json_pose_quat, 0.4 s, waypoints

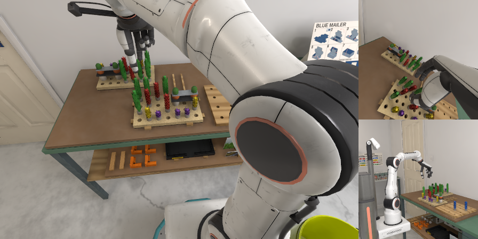R 596 253 298, 0 1 -100, 100 0 0, 58, tips 21 27 176, 34 106 178, 9 106 178, -14 56 92, -31 56 82. Base. Camera 18 149 629, 65 -7 -76, -10 -100 0
{"arm": {"position": [0.596, 0.253, 0.298], "rotation": [0.003, -0.707, -0.707, -0.003], "gripper": 0.058, "thumb": [0.021, 0.027, 0.176], "index": [0.034, 0.106, 0.178], "middle": [0.009, 0.106, 0.178], "ring": [-0.014, 0.056, 0.092], "little": [-0.031, 0.056, 0.082]}, "base": [0.000, 0.000, 0.000]}

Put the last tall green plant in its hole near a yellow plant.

{"arm": {"position": [0.598, 0.249, 0.307], "rotation": [0.002, -0.707, -0.707, 0.002], "gripper": 0.060, "thumb": [0.021, 0.026, 0.176], "index": [0.034, 0.107, 0.178], "middle": [0.009, 0.107, 0.178], "ring": [-0.014, 0.057, 0.094], "little": [-0.031, 0.056, 0.084]}}
